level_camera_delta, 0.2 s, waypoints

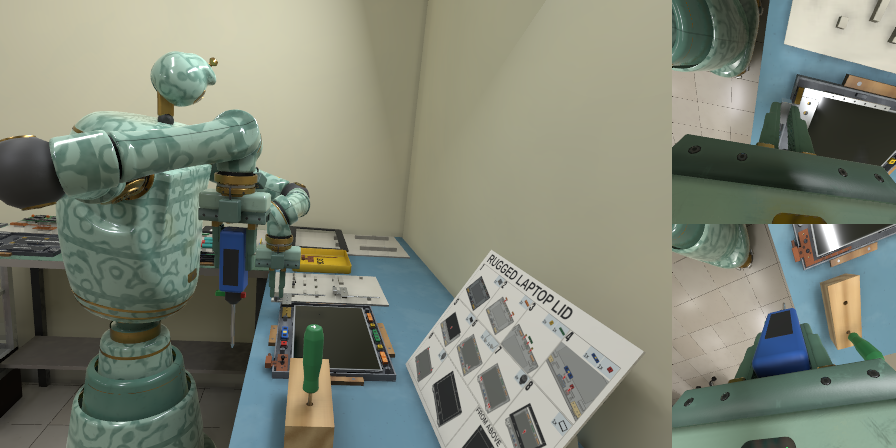R -158 241 748, 0 100 0, 100 0 -5, 42. L -122 431 1104, 0 100 0, 100 0 7, 11. Base. Camera 488, 2 21 98, 100 -7 0

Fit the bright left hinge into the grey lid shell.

R500499500500500500490 L500501501500500500489 B500500500
